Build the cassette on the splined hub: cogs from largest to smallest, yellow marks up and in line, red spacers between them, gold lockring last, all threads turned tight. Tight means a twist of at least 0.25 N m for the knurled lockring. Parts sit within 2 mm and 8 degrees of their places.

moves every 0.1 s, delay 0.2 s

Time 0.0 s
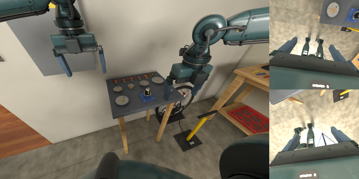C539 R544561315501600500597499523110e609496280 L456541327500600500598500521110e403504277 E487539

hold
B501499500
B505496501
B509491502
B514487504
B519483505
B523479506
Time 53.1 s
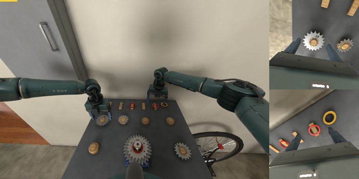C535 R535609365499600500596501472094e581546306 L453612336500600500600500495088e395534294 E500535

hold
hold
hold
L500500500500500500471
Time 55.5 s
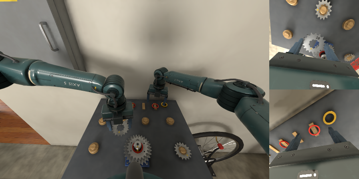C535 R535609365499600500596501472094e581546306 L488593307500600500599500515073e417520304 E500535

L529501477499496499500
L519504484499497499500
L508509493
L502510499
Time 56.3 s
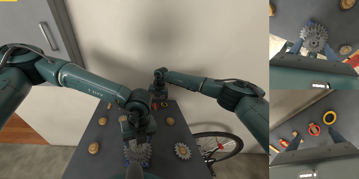C535 R535609365499600500596501472094e581546306 L503596295500600500598500521073e432521307 E500535

R500502500500500500463 L499502500
R500504499 L499505500
R500505499 L500506500e503499500
R500505499 L500506500
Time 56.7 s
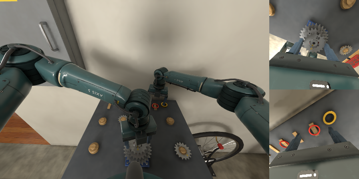C535 R535610365499600500596501472089e581547306 L503597295500600500598500521073e432521308 E500535

R500504499 L500506500
R500505499 L500507500
R500508500 L500507500
R500511500 L500506500
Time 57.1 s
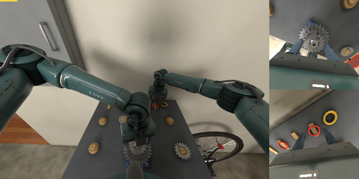C535 R535612365499600500596501472057e581548306 L503600295500600500598500522073e432522308 E500535

R499509500 L500505500
R500506500 L500505500
hold
hold
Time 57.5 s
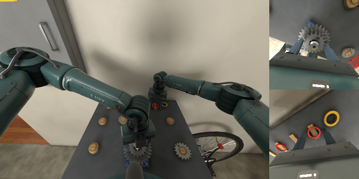C535 R534616365499600500596501472057e581550306 L503602295500600500598500521073e433523308 E500535

hold
R499500500500500500472 L500500500500500500510
hold
R500500500
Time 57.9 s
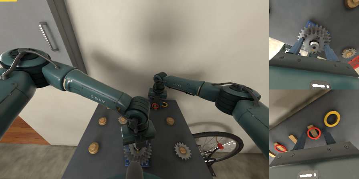C535 R535616365499600500596501472057e581550306 L503603295500600500598500521073e433523308 E500535

hold
hold
hold
R500498500 L500498500
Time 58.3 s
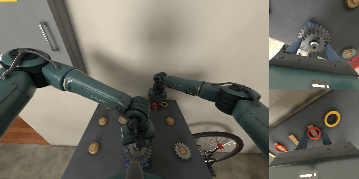C535 R534616365499600500596501472043e581550306 L503603295500600500598500521083e433523308 E500535

R500489500 L500489500
R499478498 L497479501
R495470490 L483477504
R490468480 L467482508
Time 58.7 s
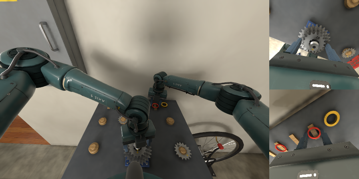C535 R535613365499600500596501472043e582547306 L503600295500600500598500521083e431521307 E500535

R485470469e514481496 L454488512
R482475461e514483494 L448492513
R481481456 L446495513
R480485455 L446497513
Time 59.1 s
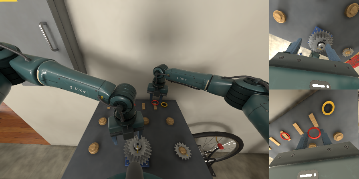C535 R530600354500600501596501472043e588540304 L487593299501600500598499521083e411519301 E500535

R479489454 L447498514
R478491453 L447499514501500501500e456507464
R478492453e498494501 L449500513e463507464
R478494453e494493502 L453501511e468508466
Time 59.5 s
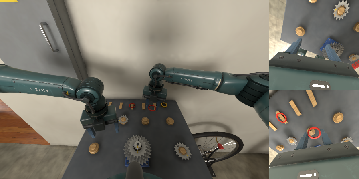C535 R521594335500600501596500472043e590538303 L464592305501600500598499521083e389522287 E500535

R478496452e491494504 L462502510e476509473
R479497452 L471502508
R479498453 L484501504
R479500455499500500500
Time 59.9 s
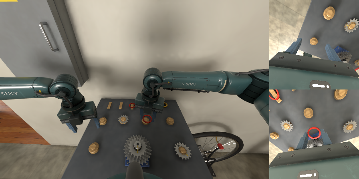C535 R512592314500600501596500472043e587535304 L445592309501600500598499521083e378526275 E500535

R482501461
R486502469
R492506482
R497510494
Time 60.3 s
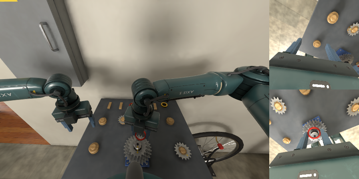C535 R504592296500600501596500472043e578534307 L443592310500600500598500521083e378526274 E500535

R500511500
R500509501
R500505501
hold
